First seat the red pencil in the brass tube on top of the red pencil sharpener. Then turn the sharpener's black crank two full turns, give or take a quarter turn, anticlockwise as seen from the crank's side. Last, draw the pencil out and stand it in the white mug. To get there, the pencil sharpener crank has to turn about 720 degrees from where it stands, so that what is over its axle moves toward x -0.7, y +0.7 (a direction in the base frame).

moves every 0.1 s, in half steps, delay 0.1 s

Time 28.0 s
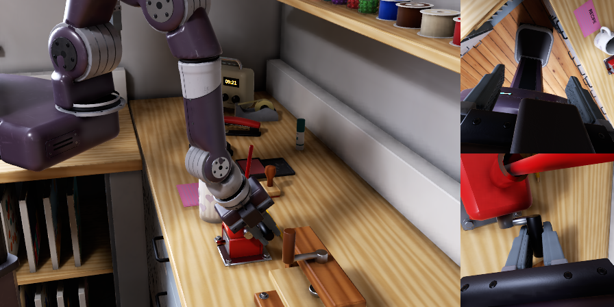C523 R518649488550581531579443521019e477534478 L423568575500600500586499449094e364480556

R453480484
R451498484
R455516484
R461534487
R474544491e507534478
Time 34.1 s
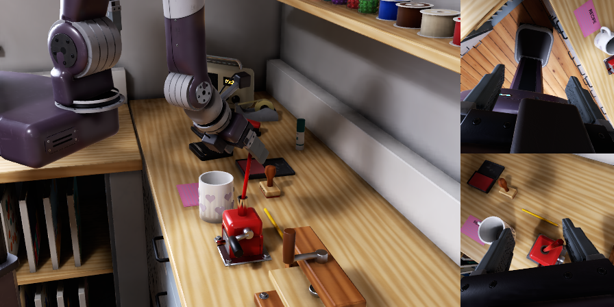C523 R508612507546571554576500435072e472503482 L422568575501600500586499449094e365479556

R496498500500500500460
R496498502500500500460
R498498502500500500460
R498498502500500500468
hold
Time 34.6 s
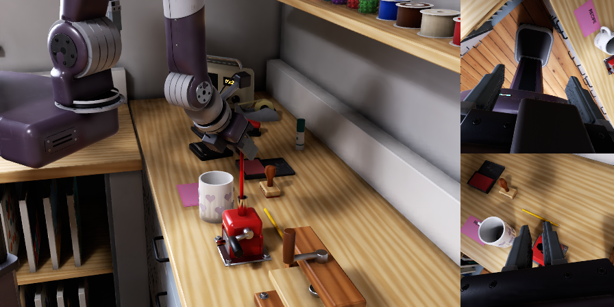C523 R508612507546571554576500435018e472503482 L422568575501600500586499449094e365479556

hold
R498498500
R498490500
R498478502
R498466502
R498456504
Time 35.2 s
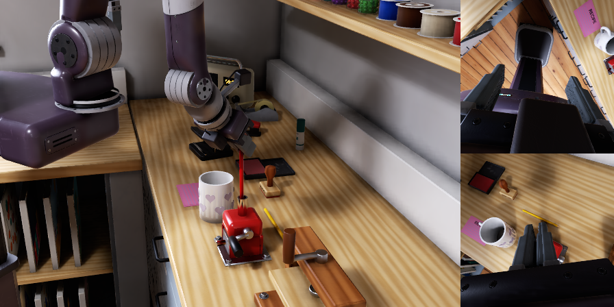C523 R508611507546571554576500435007e470501483 L423568575501600500586499449094e365479556

R495452514500496500500
R491456526498492500500
R482470547494486502500
R474484563492478502500
R467498581492472504500
